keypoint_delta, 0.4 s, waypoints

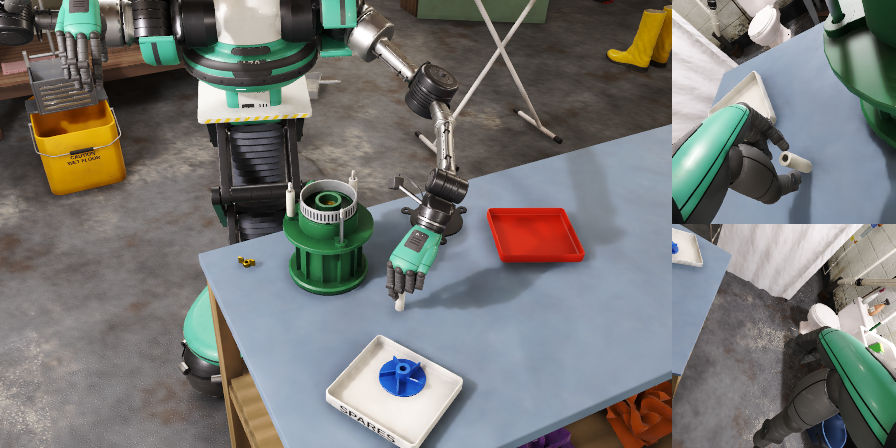R -436 543 1164, 0 100 0, 13 0 -99, 96, tips 15 -12 123, 21 106 124, 4 106 125, -13 107 122, -28 104 102. L 135 908 964, -1 100 0, 61 1 79, 15, tips 15 -26 124, 15 -68 125, 7 -43 71, -10 -41 62, -22 -39 56. Base. Camera 1782, 0 61 79, 100 -1 0

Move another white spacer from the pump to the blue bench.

R500500500 L471397552489500511514501490t500500500i500500500m500499504r500500503l501500503 B500500500
